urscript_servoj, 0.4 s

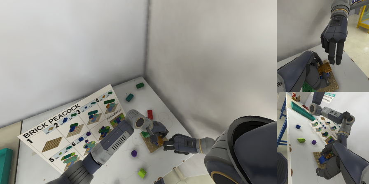R joints -24 -54 44 112 97 -72 -100, 199 -220 76, 17 30 -94, 46 82 34, 45, tips 15 17 124, 24 77 126, 7 77 126, -10 40 66, -21 39 59. L joints -18 23 -43 83 41 -73 -10, 262 -183 66, -35 -1 -94, -23 97 8, 16, tips 17 -24 107, 18 -66 108, 6 -44 68, -10 -41 61, -22 -41 55. Torso joints 654. Base. Head -15 50. Camera 105 -22 710, 61 -17 -77, -27 -96 0
servoj([-0.4193, -0.9394, 0.7758, 1.9628, 1.6894, -1.2541, -1.7443]) # right
rq_move(135) # right
set_thumb([0.015, 0.017, 0.124]) # right
set_index([0.024, 0.077, 0.126]) # right
set_middle([0.007, 0.077, 0.126]) # right
set_ring([-0.010, 0.040, 0.066]) # right
set_little([-0.021, 0.039, 0.059]) # right
servoj([-0.3123, 0.4019, -0.7421, 1.4509, 0.7138, -1.2656, -0.1762]) # left
rq_move(212) # left
set_thumb([0.017, -0.024, 0.107]) # left
set_index([0.018, -0.066, 0.108]) # left
set_middle([0.006, -0.044, 0.068]) # left
set_ring([-0.010, -0.041, 0.061]) # left
set_little([-0.022, -0.041, 0.055]) # left
set_torso([0.654])
set_base([0.000, 0.000, 0.0000])
set_head([-0.2699, 0.8786])

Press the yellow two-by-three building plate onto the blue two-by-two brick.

set_ring([-0.010, 0.041, 0.066]) # right
set_little([-0.022, 0.039, 0.059]) # right
servoj([-0.3095, 0.3956, -0.7420, 1.4448, 0.7129, -1.2583, -0.1859]) # left
rq_move(222) # left
set_thumb([0.017, -0.025, 0.106]) # left
set_index([0.018, -0.062, 0.106]) # left
set_middle([0.006, -0.044, 0.067]) # left
set_little([-0.021, -0.041, 0.055]) # left
set_head([-0.2677, 0.8787])
